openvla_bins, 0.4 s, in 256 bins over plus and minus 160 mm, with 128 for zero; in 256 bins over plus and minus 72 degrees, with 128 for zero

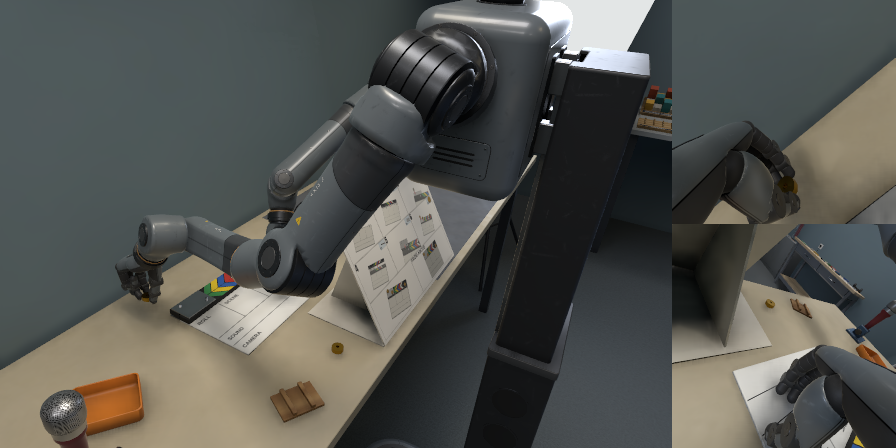R -116 134 1171, -4 87 49, 1 49 -87, 34, tips 17 21 124, 26 72 125, 6 72 124, -13 40 66. L -409 151 1067, -4 87 49, 83 30 -46, 15, tips 16 -28 124, 25 -61 125, 6 -60 124, -13 -40 59. Base. Camera 711, 4 -87 -49

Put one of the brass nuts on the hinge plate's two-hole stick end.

128 128 128 128 128 128 88 128 128 128 128 128 129 128 128 128 128 128 128 187 114 128 128 114 120 2 128 128 128 128 128 128 128 128 128 128 127 127 128 128 128
